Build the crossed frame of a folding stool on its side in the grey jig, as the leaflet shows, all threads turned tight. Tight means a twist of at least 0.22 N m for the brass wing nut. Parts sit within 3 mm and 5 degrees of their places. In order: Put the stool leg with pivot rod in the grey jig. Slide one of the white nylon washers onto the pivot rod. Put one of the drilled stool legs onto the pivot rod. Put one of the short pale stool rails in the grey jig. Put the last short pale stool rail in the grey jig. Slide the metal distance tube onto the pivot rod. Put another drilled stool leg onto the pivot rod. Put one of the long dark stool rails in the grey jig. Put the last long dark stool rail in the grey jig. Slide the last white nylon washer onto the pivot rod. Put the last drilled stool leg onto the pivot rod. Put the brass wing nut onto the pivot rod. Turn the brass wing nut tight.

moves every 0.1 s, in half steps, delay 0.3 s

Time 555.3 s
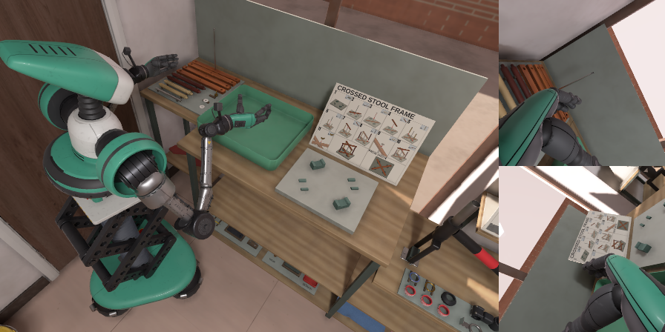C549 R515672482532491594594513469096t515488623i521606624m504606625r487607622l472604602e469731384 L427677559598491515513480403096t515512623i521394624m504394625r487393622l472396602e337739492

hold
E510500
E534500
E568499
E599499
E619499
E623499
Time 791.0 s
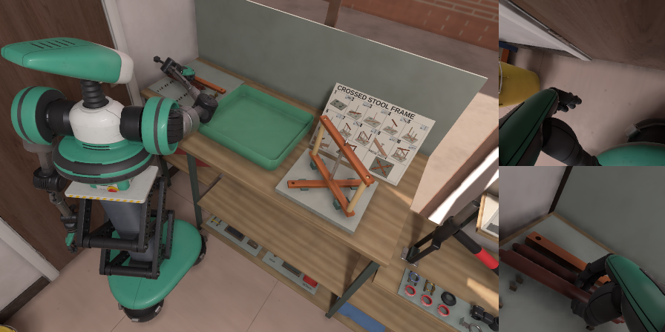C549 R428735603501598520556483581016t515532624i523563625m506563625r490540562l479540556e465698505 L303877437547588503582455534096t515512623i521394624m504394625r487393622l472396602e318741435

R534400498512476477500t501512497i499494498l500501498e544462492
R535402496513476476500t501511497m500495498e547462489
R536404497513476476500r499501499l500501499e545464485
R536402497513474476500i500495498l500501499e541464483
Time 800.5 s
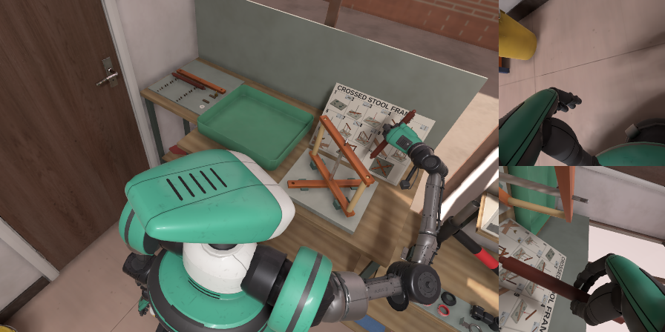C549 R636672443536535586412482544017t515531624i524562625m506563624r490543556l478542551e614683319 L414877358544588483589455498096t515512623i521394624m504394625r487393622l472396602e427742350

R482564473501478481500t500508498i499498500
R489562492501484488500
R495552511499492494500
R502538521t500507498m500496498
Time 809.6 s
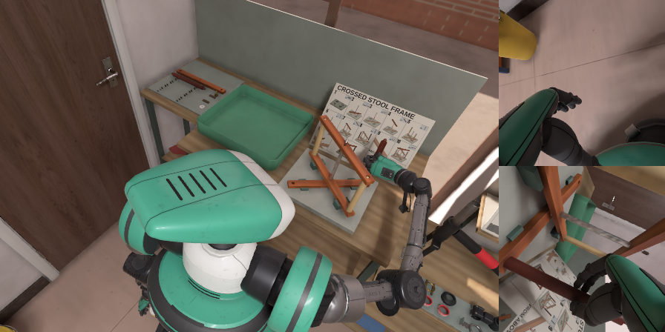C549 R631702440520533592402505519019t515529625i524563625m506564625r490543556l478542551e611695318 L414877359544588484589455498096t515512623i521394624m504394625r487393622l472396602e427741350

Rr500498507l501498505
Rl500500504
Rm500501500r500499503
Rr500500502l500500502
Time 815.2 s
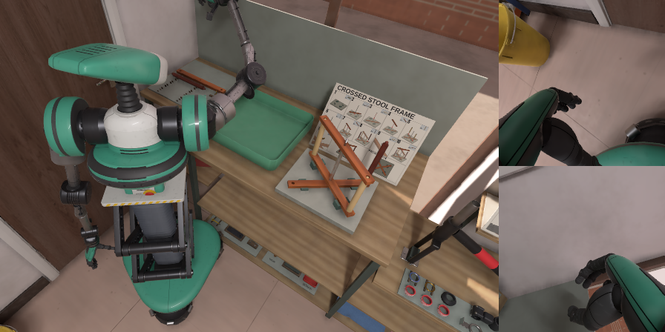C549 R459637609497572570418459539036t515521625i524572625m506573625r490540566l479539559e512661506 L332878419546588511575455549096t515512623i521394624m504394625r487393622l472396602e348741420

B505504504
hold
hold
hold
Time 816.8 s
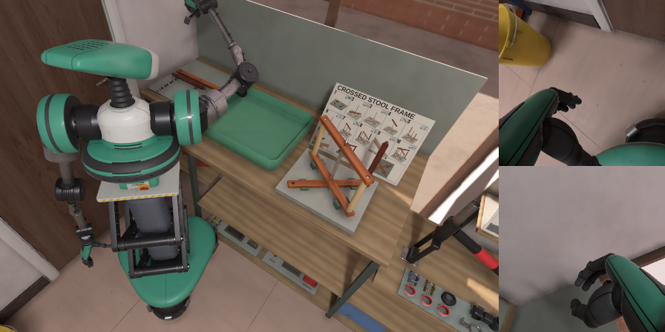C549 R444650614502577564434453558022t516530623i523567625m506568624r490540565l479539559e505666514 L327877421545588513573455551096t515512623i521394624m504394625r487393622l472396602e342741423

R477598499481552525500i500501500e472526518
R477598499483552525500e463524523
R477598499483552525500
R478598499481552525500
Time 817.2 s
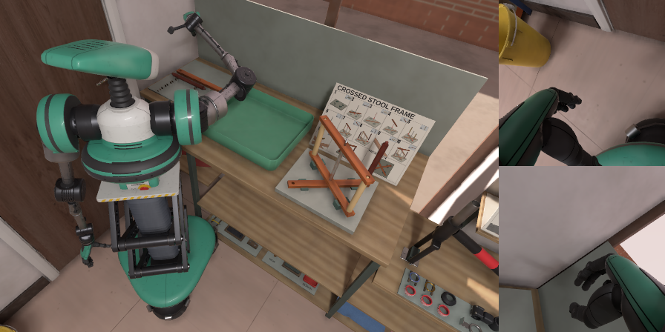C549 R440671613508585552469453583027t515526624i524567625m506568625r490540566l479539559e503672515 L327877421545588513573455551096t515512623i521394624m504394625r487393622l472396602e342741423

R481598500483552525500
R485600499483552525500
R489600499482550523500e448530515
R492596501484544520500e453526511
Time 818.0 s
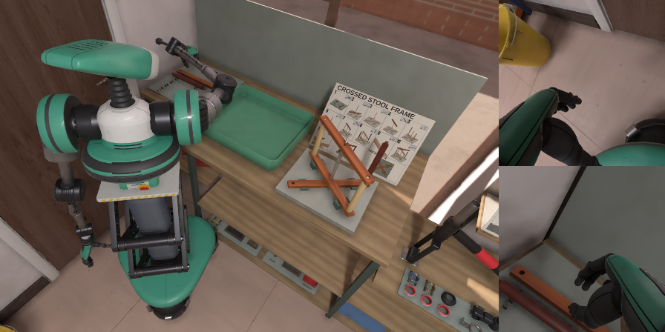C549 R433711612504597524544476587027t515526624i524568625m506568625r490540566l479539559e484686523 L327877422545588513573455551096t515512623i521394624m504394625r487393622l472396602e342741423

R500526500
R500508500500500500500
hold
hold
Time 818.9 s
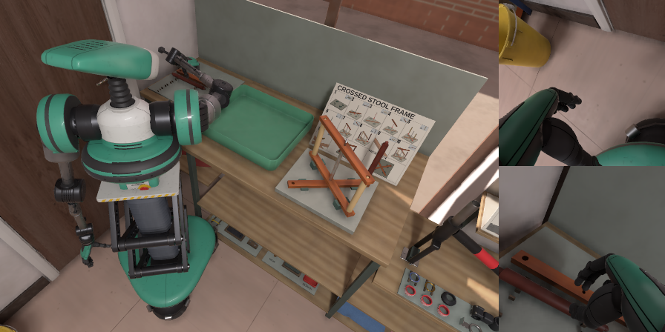C549 R433728612501598520555483582027t515526624i524568625m506568625r490540566l479539559e480693522 L327877421545588513573455551096t515512623i521394624m504394625r487393622l472396602e342741422

R499524498e501502497
R500520500
R501514502
R500510500
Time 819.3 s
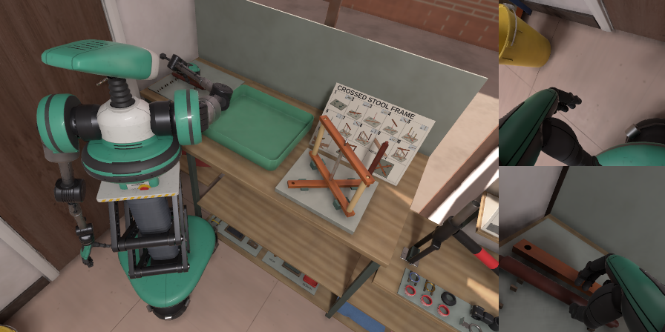C549 R434735612501598520555483582027t515526624i524568625m506568625r490540566l479539559e480696521 L327877422545588513573455551096t515512623i521394624m504394625r487393622l472396602e342741422

hold
Rm500501501
hold
Rt500503500i500498500m500499501
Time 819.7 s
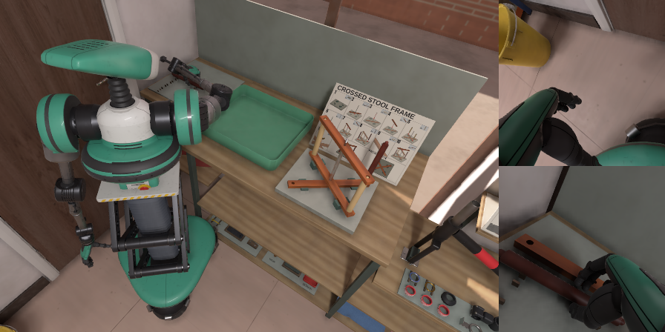C549 R433739612501598520555483582027t515526624i524568625m506567625r490540566l479539559e480696521 L327877421545588513573455551096t515512623i521394624m504394625r487393622l472396602e342741423

Rt500505500i500496500m500496500
Rt500505500i500496500m500495500
Rt500505500i500496500m500495500
Rt500503500i500496500m500495500
Rt500501500i500495500m500501500
Rt500509497i499498499m500496498
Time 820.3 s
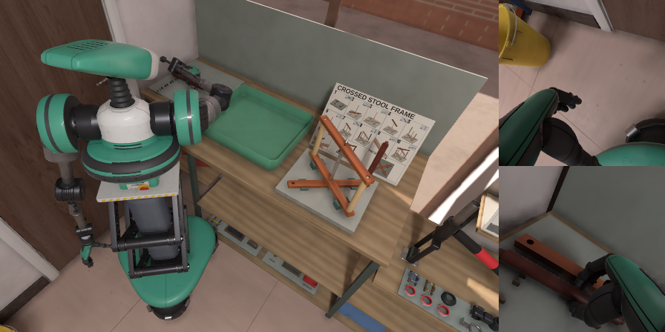C549 R433739612501598520555483582021t515528625i524564625m506564625r490540566l479539559e480696521 L327877421545588513573455551096t515512623i521394624m504394625r487393622l472396602e342741423

Rt502522492i498492497m499491495r500500497l500500498
R500498500t503533487i497487495m499485493l501500497
R499478498t504533486i498484494m499483492r500500497
R501454496t504534485i498483493m499482492r500500497l501501497
R503434495r500500497
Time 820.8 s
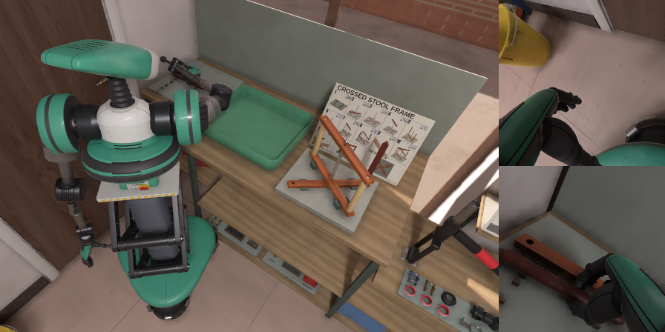C549 R433739612501598520555483582017t515530624i524563625m506563625r490540566l479539559e480696521 L327877421545588513573455551096t515512623i521394624m504394625r487393622l472396602e342741423

R507424496501498496500t504532486i497484494m499483492r500500497l500500498
R523424492499492485500t504531486i497485494m500484492r500500497l500500498
R542430486498486475500t504530488i497486495m500485493l500500498
R553436482498484469500t503528488i498486495r500501497l500501498e544464494
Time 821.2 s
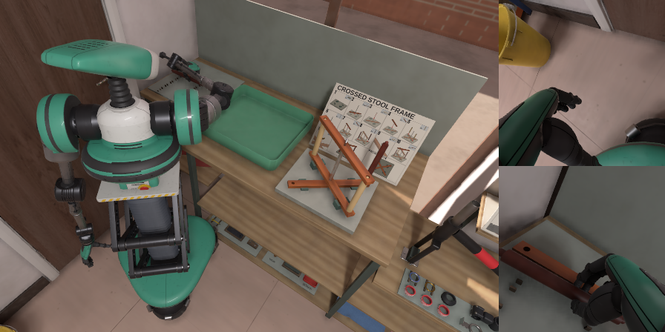C549 R434731611501598520555483582015t515532624i524562625m505562625r490540561l479540555e481694522 L327877422545588513573455551096t515512623i521394624m504394625r487393622l472396602e342741423

R555442482499482466500t503527489m499486494l500501498
R555446482498482467500i499487495
R553448481498484469500t502526490r500501499l500501499
R553446482498484469500t502525490m500487494l500501499
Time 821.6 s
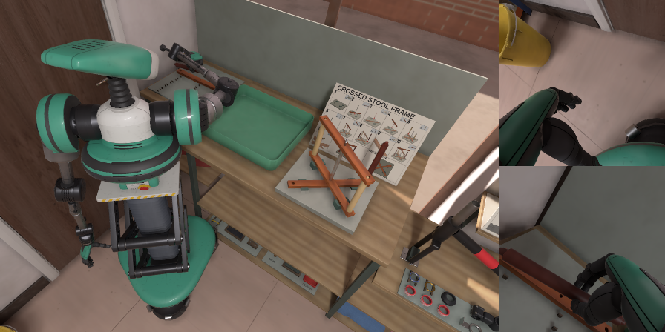C549 R440718609512597520547476585016t515532624i523562625m506562625r490540559l479540553e488687521 L327877422545588513573455551096t515512623i521394624m504394625r487393622l472396602e342741423

R555446482498482467500i498488496r499501499
R555448482498482467500
R553450481500484468500
R547456482499486473500r500502499
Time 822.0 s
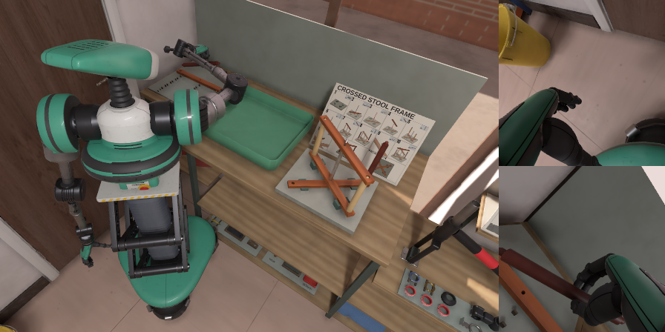C549 R453706605532592523528468590016t515531624i524562625m506562625r490541557l478541551e497681518 L327877422545588513573455551096t515512623i521394624m504394625r487393622l472396602e342741423

R540462487499488477500e534478476
R532468489498490482500
R525476492500492487500
R513488496500496494500
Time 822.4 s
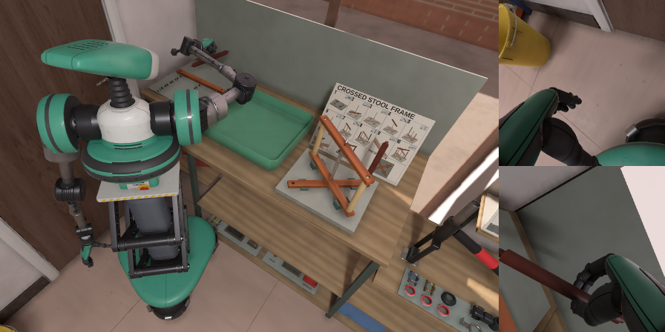C549 R466694601552581528506464593016t515531624i524562625m507562625r490542556l478542551e506677513 L327877421545588513573455551096t515512623i521394624m504394625r487393622l472396602e342741423

R504496499
hold
hold
hold
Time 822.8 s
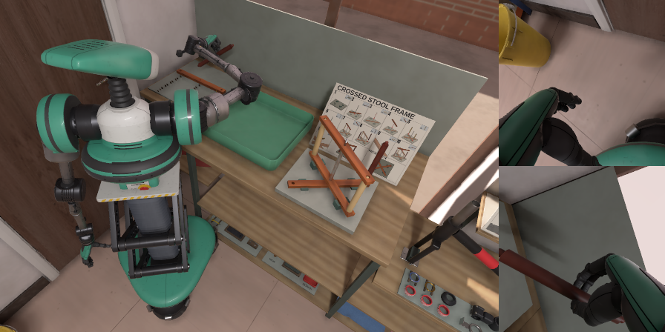C549 R471689600558576531497464593016t515531624i524562625m507562625r490543555l478542551e511674509 L327877421545588513573455551096t515512623i521394624m504394625r487393622l472396602e342741423

hold
B499501498
B494502490
B488503479
B482505467
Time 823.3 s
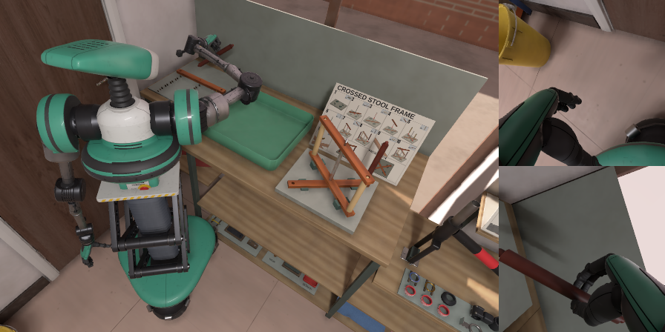C549 R472689600558576531497464593016t515531624i524562625m507562625r490543555l478542551e511674510 L327877421545588513573455551096t515512623i521394624m504394625r487393622l472396602e342741423

B476508457
B470510447
B466511439
Rt503525491m498486494 B462513432
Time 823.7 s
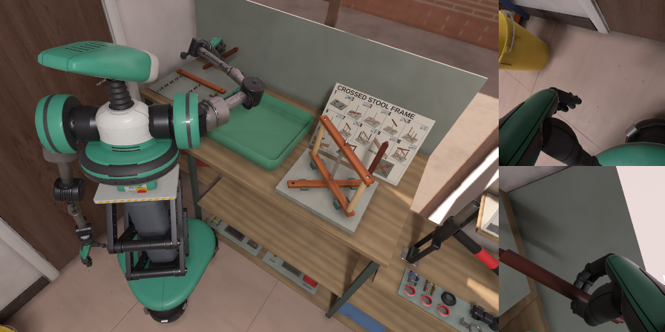C549 R478689594559576528501464593016t515531624i524562625m507562625r490543555l478542551e514674499 L326877422546588511575455548096t515512623i521394624m504394625r487393622l472396602e341741422

B459514426
B457515422
B456516420
B456516420
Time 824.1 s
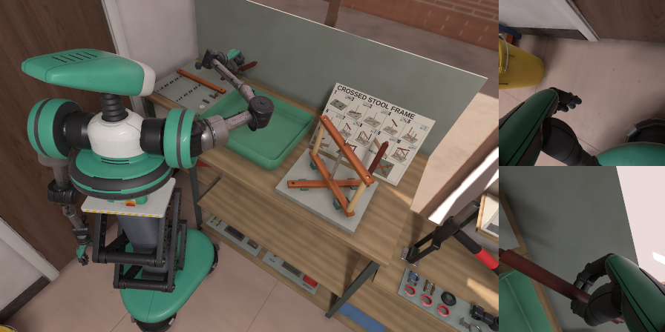C549 R504689562563576517519464591016t515531624i524562625m507562625r490543555l478542551e521674465 L322877422547588502583455533096t515512623i521394624m504394625r487393622l472396602e336741420

B457515422
B458514425
B460513429
B464512435
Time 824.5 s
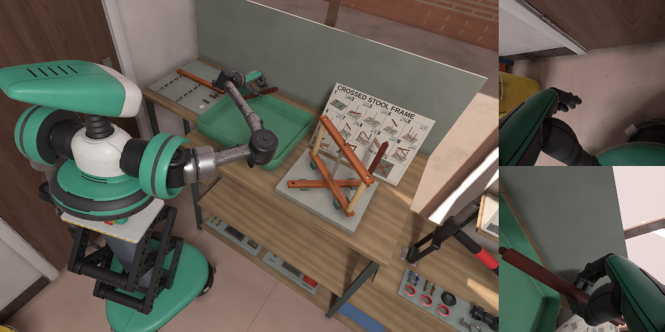C549 R526689517565576501540464584016t515531624i524562625m506562625r490543555l478542551e520674419 L316877424546588491588455513096t515512623i521394624m504394625r487393622l472396602e331741418

B469511443
B474509453
B479506463
B485504474
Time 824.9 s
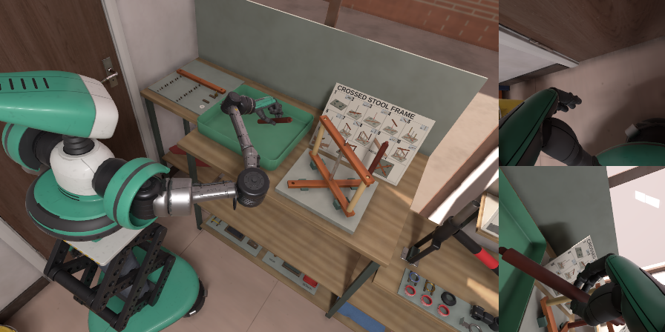C549 R537689477565576489555464575016t515531624i524562625m506562625r490543555l478542551e511674378 L313877425544588482589455496096t515512623i521394624m504394625r487393622l472396602e325741418

B492503485
hold
hold
hold
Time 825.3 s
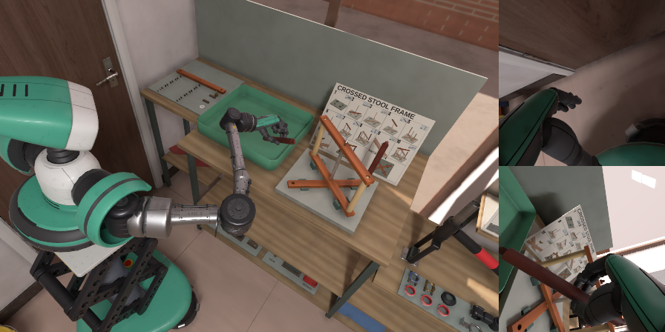C549 R539688450563576481564464567016t515531624i524562625m506562625r490543555l478542551e502674357 L311878427541588477588455484096t515512623i521394624m504394625r487393622l472396602e322741418

hold
hold
hold
hold
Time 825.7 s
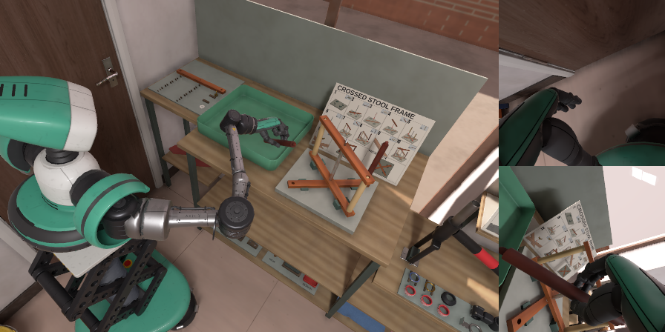C549 R539689447562576480566464566016t515531624i524562625m506562625r490543555l478542551e501674356 L310877428541588476588455483096t515512623i521394624m504394625r487393622l472396602e322741418

hold
hold
hold
R502500496495496496500
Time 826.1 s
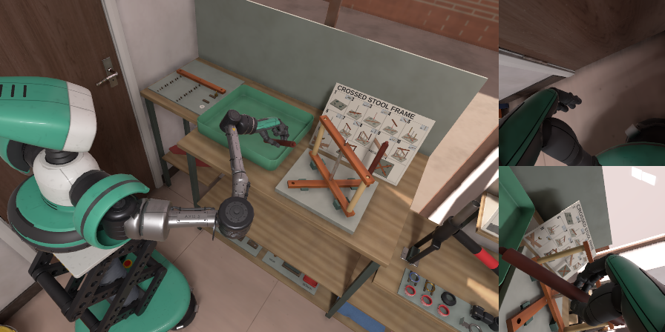C549 R539689447562576480566464566016t515531624i524562625m506562625r490543555l478542551e501674356 L310877428541588476588455483096t515512623i521394624m504394625r487393622l472396602e322741418

R504500495489492490500
R508502493485488486500
R510502489481486484500
R510502487477484483500t501525490i498487495m500487494
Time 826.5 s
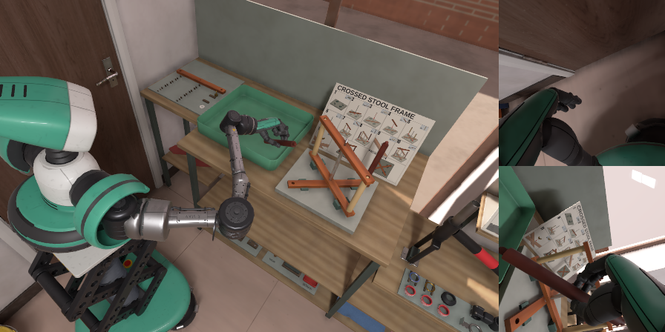C549 R539689446564574479563464568016t515531624i524562625m506562625r490543555l478542551e501674356 L310877428541588476588455483096t515512623i521394624m504394625r487393622l472396602e322741418

R510502487476482480500
R510502487476482480500
R510502487476482480500t502527490
R510504487478482481500
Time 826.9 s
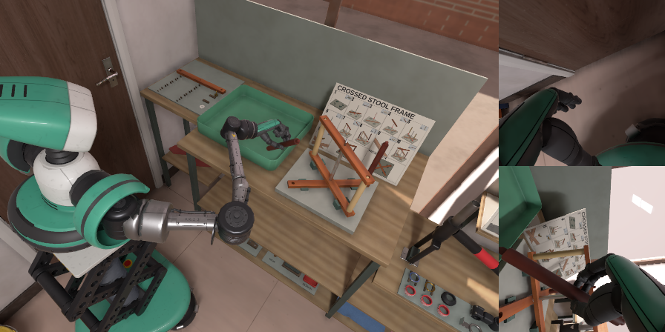C549 R542689444574564477553467578016t515531624i524562625m506562625r490543555l478542551e501674352 L310877428541588476588455483096t515512623i521394624m504394625r487393622l472396602e322741418

R511504485478484481500
R511504485475484482500
R513502486475482482500
R513502486476482480500
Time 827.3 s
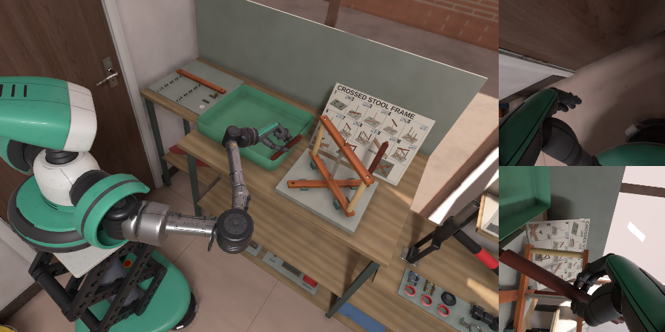C549 R545689441586546478535476590016t515531624i524562625m507562625r490543555l478542551e501674346 L310877428541588476588455483096t515512623i521394624m504394625r487393622l472396602e322741418

R511504485476482480500
R514504485478482481500
R516508485480484482500
R524520487483486485500
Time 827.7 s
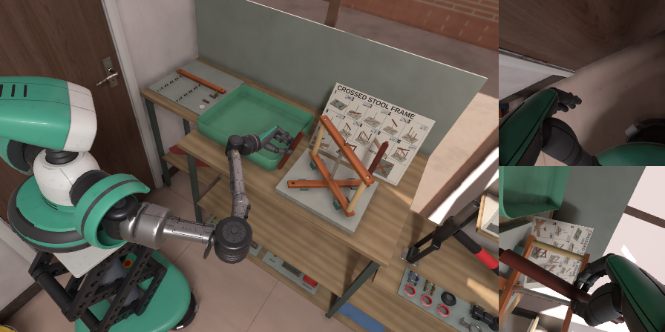C549 R548689439594529483521489597016t515531624i524561625m507562625r490543555l478542551e500674340 L310877428541588476588455483096t515512623i521394624m504394625r487393622l472396602e322741418

R532530489485490489500
R533534491
R526530497
R513516500
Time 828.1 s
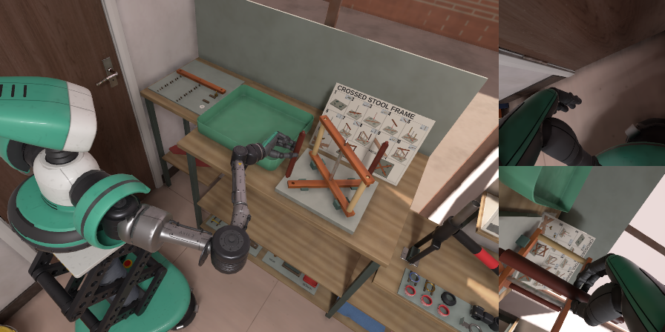C549 R551691437598516490510500600016t515531624i524562625m507562625r490543555l478542551e498674333 L310877428541588476588455483096t515512623i521394624m504394625r487393622l472396602e322741418

R504504500
hold
hold
R500502504
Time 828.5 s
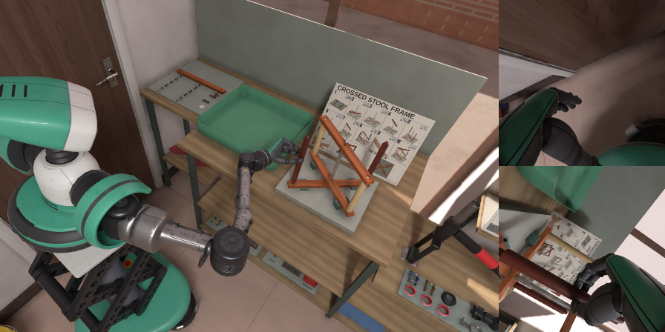C549 R557697436599514492508503600016t515531624i524562625m507562625r490543555l478542551e498676333 L310877428541588476588455483096t515512623i521394624m504394625r487393622l472396602e322741418

R503506508
R502506510e504496511
R503506508t503526490
hold
hold
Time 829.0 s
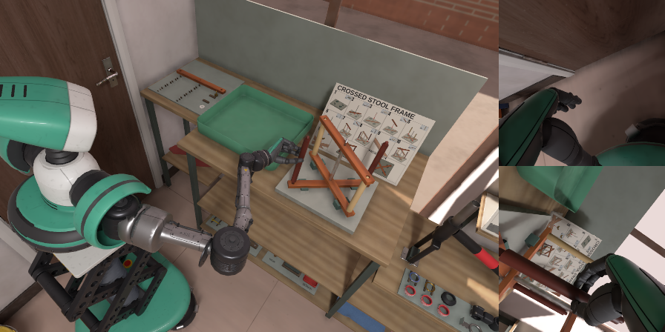C549 R557697436599514492508503600016t515531624i524562625m507562625r490543555l478542551e498676333 L310877428541588476588455483096t515512623i521394624m504394625r487393622l472396602e322741418

hold
R500500500
R500502500
R500504500
R500504500
